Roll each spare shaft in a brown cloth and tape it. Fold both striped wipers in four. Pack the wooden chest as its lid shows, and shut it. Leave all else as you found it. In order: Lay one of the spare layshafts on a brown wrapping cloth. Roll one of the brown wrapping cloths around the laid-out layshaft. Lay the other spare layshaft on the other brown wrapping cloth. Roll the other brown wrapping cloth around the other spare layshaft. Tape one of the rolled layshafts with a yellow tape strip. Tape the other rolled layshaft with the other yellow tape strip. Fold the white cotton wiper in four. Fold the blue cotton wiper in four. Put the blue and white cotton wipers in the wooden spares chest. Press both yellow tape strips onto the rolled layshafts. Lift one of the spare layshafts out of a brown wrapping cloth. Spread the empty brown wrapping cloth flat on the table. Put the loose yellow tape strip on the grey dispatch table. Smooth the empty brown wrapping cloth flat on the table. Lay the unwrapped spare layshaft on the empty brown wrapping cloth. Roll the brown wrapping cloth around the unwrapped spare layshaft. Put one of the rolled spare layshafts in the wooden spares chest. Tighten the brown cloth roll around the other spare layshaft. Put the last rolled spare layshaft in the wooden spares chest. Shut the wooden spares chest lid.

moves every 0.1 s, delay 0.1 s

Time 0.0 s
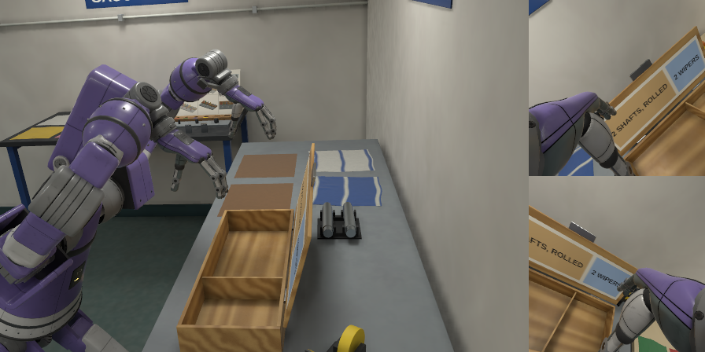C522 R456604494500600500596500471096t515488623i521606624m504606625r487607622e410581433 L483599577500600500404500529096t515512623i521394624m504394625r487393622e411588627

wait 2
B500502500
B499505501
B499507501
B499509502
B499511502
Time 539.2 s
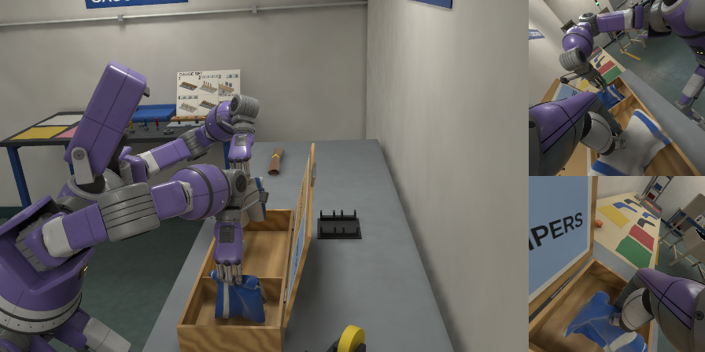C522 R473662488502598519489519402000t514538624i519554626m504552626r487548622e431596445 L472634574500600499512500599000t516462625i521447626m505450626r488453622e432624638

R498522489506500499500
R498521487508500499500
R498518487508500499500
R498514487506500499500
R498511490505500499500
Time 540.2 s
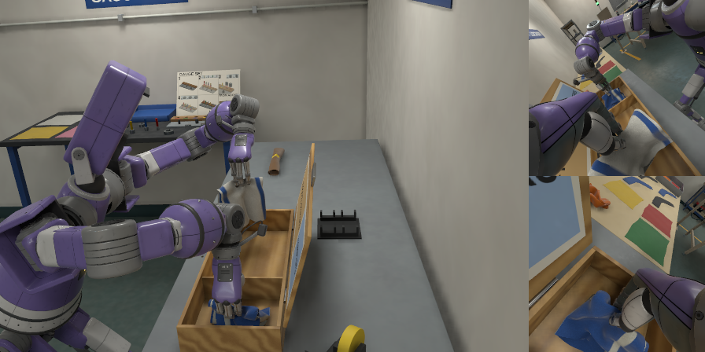C522 R472675480504594534490534407000t514538624i519554626m504552626r487548622e425605433 L472634574500600499512500599000t516462625i521447626m505450626r488453622e432624638

hold
R500501499497500500500
R500503499495500501500
R500504499494500501500
R500504498494500501500e506495509
R500504498493500501500
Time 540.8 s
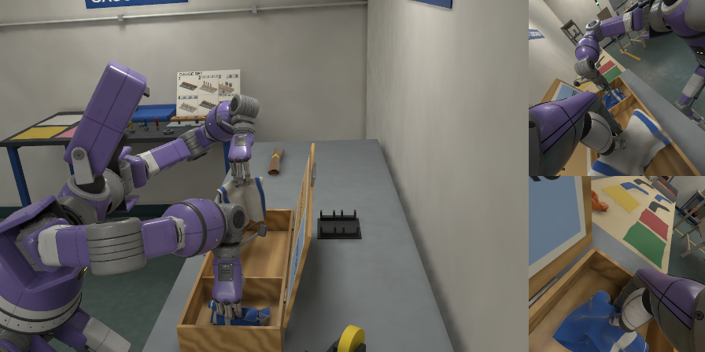C522 R472676479503596529490529405000t514538624i519554626m504552626r487548622e427604435 L472634574500600500512500599000t516462625i521447626m505450626r488453622e432624638

R500503498494500501500
R500502499496500501500
hold
hold
Rt505532485
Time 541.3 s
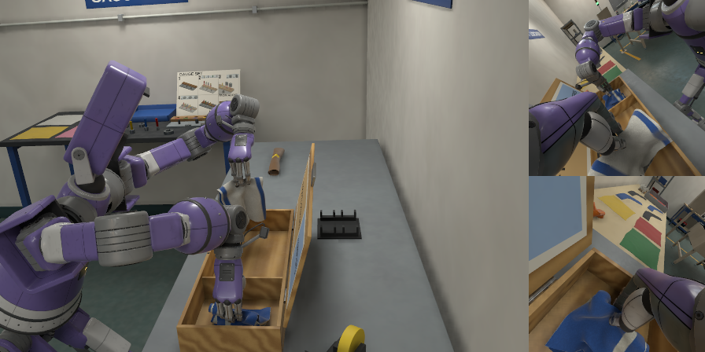C522 R472677478502598521489521403000t514538624i519554626m504552626r487548622e429603438 L472634574500600500512500599000t516462625i521447626m505450626r488453622e432624638

R500500501499500500500t504523490i501488494m501497497r500505501
R500500502498500500500t502498499i503511501m500514500r499517501
R500500502497500500500t501477500i502528501m500526500r499534501
R500500502497500500500t501470501i501528500m500528500r500527500
R500499502496500501500t500473500i500519498r502514498
R500499502496500501500t500488499i500507498r501507498
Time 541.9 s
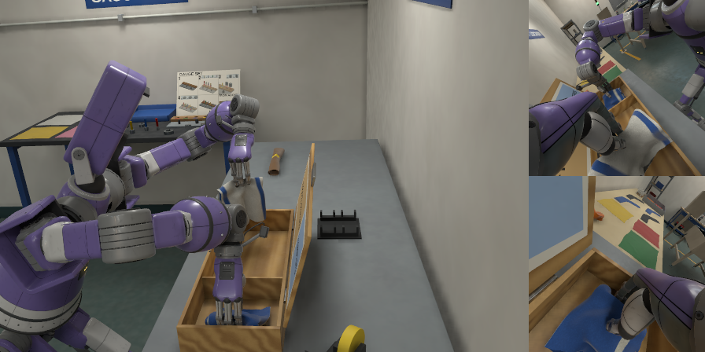C522 R472677479502599517489517402048t515516625i521580627m504579626r486579624e431602441 L472634574500600500512500599000t516462625i521447626m505450626r488453622e432624638

R501500502496500501500t500497499
R501500502496500500500
R500500502496500500500
R500499502496500501500
R500499502496500501500
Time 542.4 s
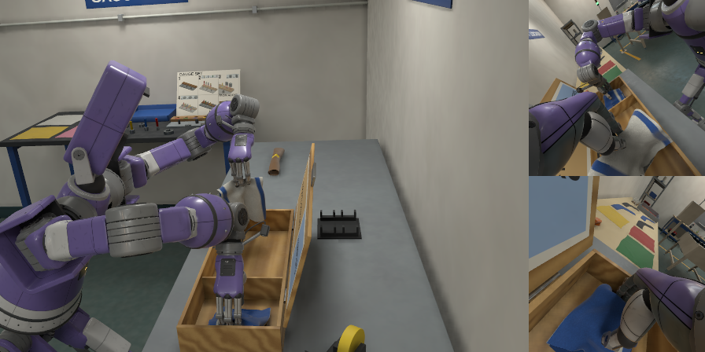C522 R472677479501600510490510401059t515510624i521583625m504584626r487584622e433602444 L472634574500600500512500599000t516462625i521447626m505450626r488453622e432624638

R500500502497500501500
R500500502497500500500
R500500501498500500500
R500500501498500500500
hold
